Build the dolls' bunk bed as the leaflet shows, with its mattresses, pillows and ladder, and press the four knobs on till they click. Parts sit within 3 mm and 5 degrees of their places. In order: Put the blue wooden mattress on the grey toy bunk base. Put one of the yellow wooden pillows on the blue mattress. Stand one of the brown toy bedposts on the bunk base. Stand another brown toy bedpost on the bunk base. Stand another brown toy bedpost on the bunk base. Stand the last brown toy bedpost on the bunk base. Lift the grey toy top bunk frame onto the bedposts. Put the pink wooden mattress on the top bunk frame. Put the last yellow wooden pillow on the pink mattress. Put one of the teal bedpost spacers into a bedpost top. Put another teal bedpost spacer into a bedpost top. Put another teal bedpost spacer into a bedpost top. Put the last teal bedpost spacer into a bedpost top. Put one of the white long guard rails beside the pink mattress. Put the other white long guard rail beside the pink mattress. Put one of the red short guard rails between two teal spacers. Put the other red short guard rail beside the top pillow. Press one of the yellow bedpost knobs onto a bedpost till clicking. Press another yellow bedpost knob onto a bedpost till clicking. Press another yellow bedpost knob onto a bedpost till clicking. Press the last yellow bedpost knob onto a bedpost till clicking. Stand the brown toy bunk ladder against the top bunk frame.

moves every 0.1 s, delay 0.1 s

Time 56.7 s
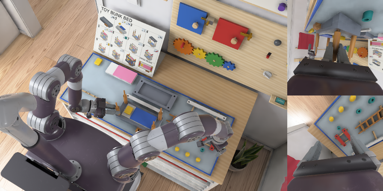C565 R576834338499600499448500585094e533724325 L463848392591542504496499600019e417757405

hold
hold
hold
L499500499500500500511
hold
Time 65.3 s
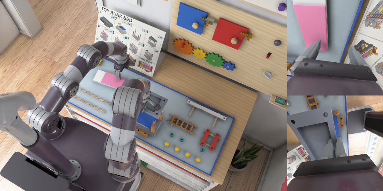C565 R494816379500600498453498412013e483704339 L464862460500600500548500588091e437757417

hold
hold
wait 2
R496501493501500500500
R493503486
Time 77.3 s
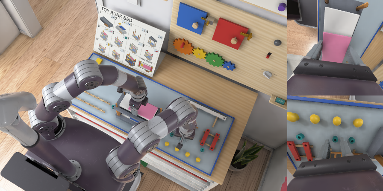C565 R546864356499600499403499523034e529740345 L489828389500600500548500588077e447717372

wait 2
L499504499
L499510499
L499511499
L499507499
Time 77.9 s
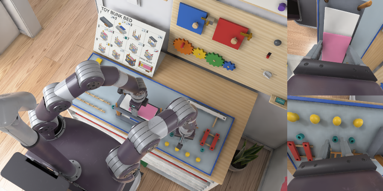C565 R546864356499600499403499523034e529740345 L489831389500600500548500588077e448719372

L499503499
L499500500
hold
hold
L499502499
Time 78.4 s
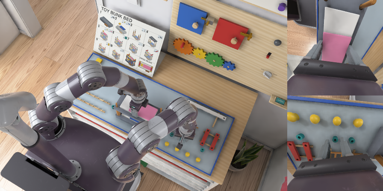C565 R546864356499600499403499523034e529740345 L490832389500600500548500588077e449720373

L499504499
L499503500
hold
hold
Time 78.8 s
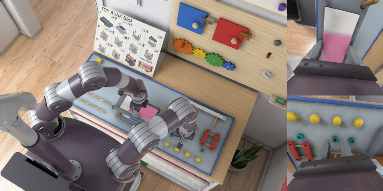C565 R546864356499600499403499523034e529740345 L490834389500600500548500588077e450721373

hold
L498500499500500500510
hold
hold
hold
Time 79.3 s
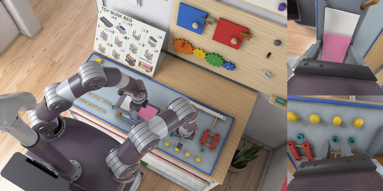C565 R546864356499600499403499523034e529740345 L490834389500600500548500588087e450721373

L499499500
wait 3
L498487502
L495474506
L486465518500499499500
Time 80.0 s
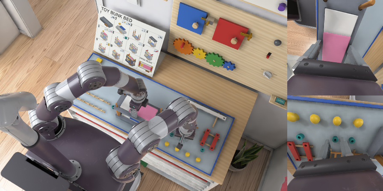C565 R546864356499600499403499523034e529740345 L489831389500600500548500588087e449720373

L476466531500498500500
L469476543500498500500
L465488550500498501500
L463498552500497501500
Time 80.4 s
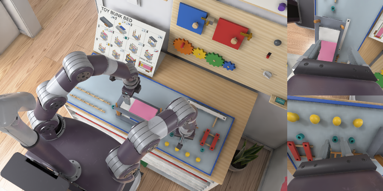C565 R546864356499600500403499523034e529740345 L479819404501600500546500589087e439712377

L462504552501497501500
L462509552501497501500
L462512552501498500491
L462515551
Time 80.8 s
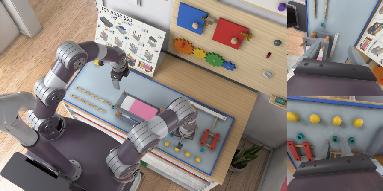C565 R546864356499600500403499523034e529740345 L467821423501600499543500590087e432713389

L462516551501499501489
L463518550
L463520550501500501489
L464522549501501500500
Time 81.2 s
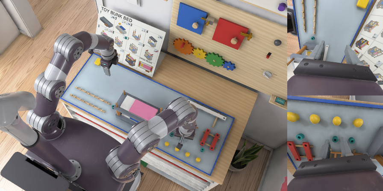C565 R546864356499600500403499523034e529740345 L452828444501600499541501591067e425721403

L465524549502502500500
L466528547502502500500
L467532545501502501500
L469537541501503501500
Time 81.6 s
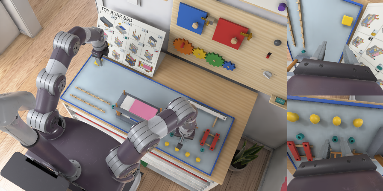C565 R546864356499600500403499523034e529739345 L436840467501600499544501590056e419734417

L474541535502503500497
L481541525502502500500
L488537516
L493529509501501500500
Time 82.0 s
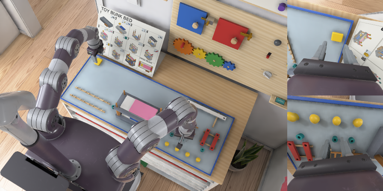C565 R545863356499600499403499523034e529739344 L427854480500600499547501588053e413754427

L497521504
L499511501
hold
hold
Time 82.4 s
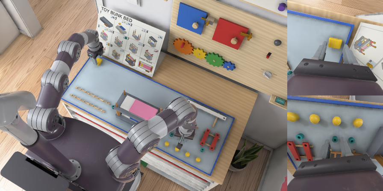C565 R545864356499600499403499523034e529739344 L425864482500600499547500588053e413764429

hold
hold
L499505499501501500500
L499511499
L500513499
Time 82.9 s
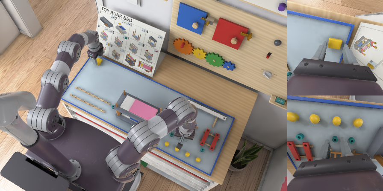C565 R546864356499600499403499523034e529739345 L425865482500600500548500588053e413764429

L500511499
L499507499
L499503499
hold
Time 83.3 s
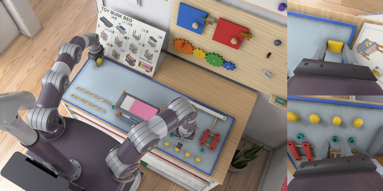C565 R546864356499600499403499523034e529739345 L425870482500600500548500588053e413768429

hold
L500499499500500500481
hold
hold
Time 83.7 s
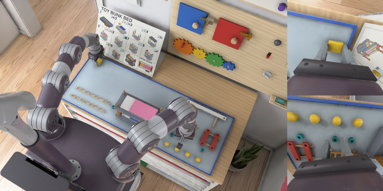C565 R546864356499600499403499523034e529739345 L425870482500600500548500588045e413769429

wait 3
L501487496
L504474491501499499500
L511462480500498499500
L518457468499497500500
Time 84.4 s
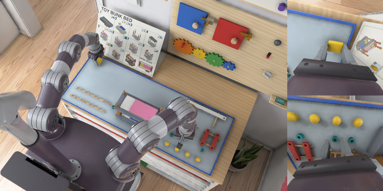C565 R545864356499600499403499523034e529739345 L426865481501600502548498588045e413762428

L523456460499497501500
L525459456499497500500
L526462454498497500500
L527464452498497500500
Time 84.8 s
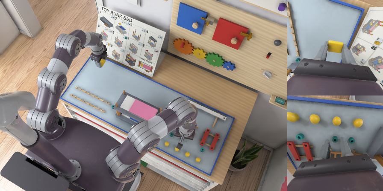C565 R546864356499600499403499523034e529740345 L434850468500600502544498590045e418740419

L528466451
L528467451
L528468451
L528470450
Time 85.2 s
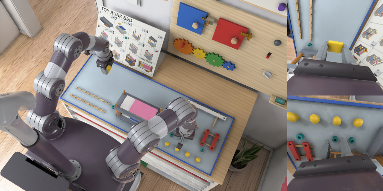C565 R546864356499600499403499523034e529740345 L446834446500600502541498591045e424723405

L528471450
L529473449499501500500
L530476448498503500500
L530480447498503499500
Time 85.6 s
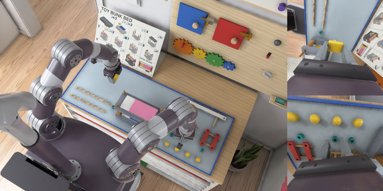C565 R546864356499600499403499523034e529740345 L457823428500600502541498591045e428712390

L529489447499503499500
L527499449499504500500
L521512460
L514522474499502499500
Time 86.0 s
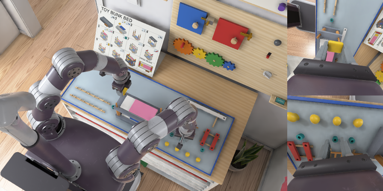C565 R546864356499600499403499523034e529740345 L471817404500600501546499589045e432708377

L507524486
L502519494499501499500
L500510498
hold
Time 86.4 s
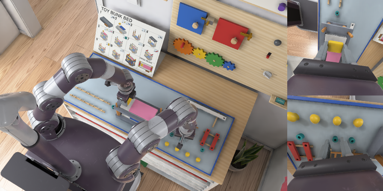C565 R546864356499600499403499523034e529740345 L475826396500600500548500588045e438713376

hold
hold
hold
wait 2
L499505499
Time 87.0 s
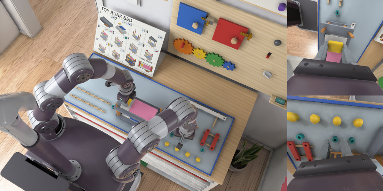C565 R546864356499600499403499523034e529740345 L475827396501600500548500588045e438713376

L499510499
L499511499
L499508500
L499504500
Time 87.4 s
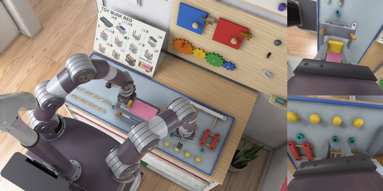C565 R546864356499600499403499523034e529740345 L475831396500600500548500588045e440715377

hold
hold
L499499499500500500511
hold
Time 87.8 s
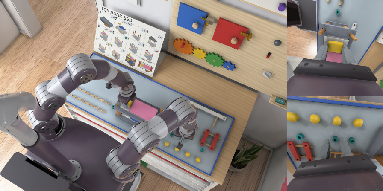C565 R546864356499600499403499523034e529740345 L475831396501600500548500588045e441716377

hold
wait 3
R499498500500507500500 L498486500
R499498500500514500500 L496472501501499500500
R499498499500520499500 L484464507501495500500
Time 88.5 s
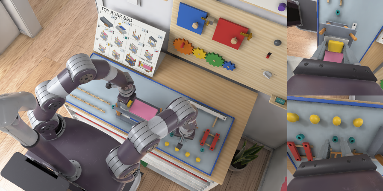C565 R546864356499600499404499526034e529739345 L475830396501600500548500588056e440715377

R499498499500524499500 L469466514500491500500
R499499500500524500500 L454479522499486500500
R499499500500521500500 L445494527500482501500
R499500500500516500500 L442504528500480501500
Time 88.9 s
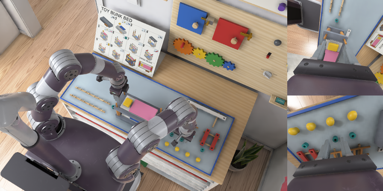C565 R546863356499600499417500555034e529739345 L464817402501600500537499593056e427706376

R499500500500510500500 L441508528500479501500
R499499500500505500500 L440509528500477501500
L440509528501477501500
R499499499 L440510528501476502500
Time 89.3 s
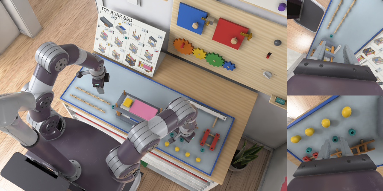C565 R546864356499600499427500569034e529740345 L440820414501600500507500600056e416704383

L441510528501476502500
L443512527500477501500
L445514526500479501500
L453516522501482502500
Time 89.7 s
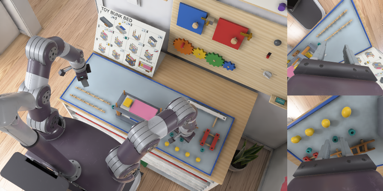C565 R546864356499600499427500569034e529740345 L416824426501600500474501596056e405707392

L463517517501487502500
L476516510501492501500
L487515505501496501500
L495509502501498501500
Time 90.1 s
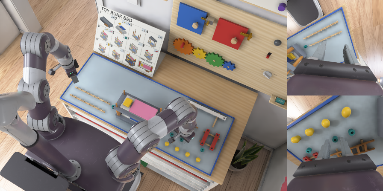C565 R545863356499600499427500569034e529740345 L401831434501600500455500589056e398712400

L498503500
hold
hold
R500506500
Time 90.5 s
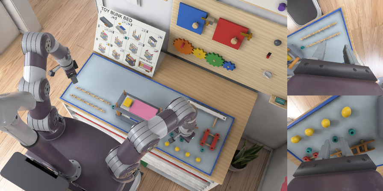C565 R546864356499600499427500569034e529740345 L400833434500600501454499589056e397714402

R500512500
R500513500
R500510500
R500506499
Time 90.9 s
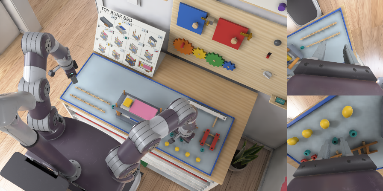C565 R546868356499600499427500569034e531743346 L400833434500600501454499589056e397714402

R500503499
hold
hold
R499499499500500500475
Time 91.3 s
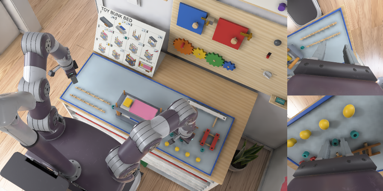C565 R546870356499600499427500569034e531745346 L400833434500600501454499589056e397714402

hold
hold
R500500500
hold
hold
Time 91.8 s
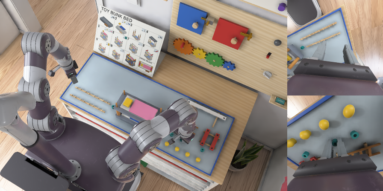C565 R546870356499600499427500569018e531745346 L400833434500600501454499589056e397714402

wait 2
R499486500
R497472502500502500500
R492456506500505500500
R487447510500509500500
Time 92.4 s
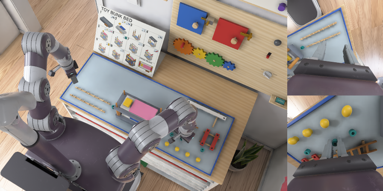C565 R545864357499600499428500570018e529740345 L400834434500600501454499589056e397714402

R480444516500514501500
R475446521500518501500
R471448525500521501500
R468451528500523501500
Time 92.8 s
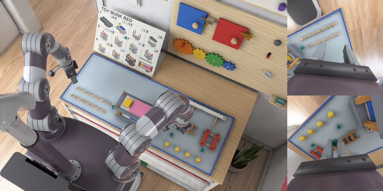C565 R540845362500600500440500580018e516722344 L400833434500600501454499589056e397714402

R466455529500525502500
R466459529500525502500
R469467526500523501500
R474476522500519501500
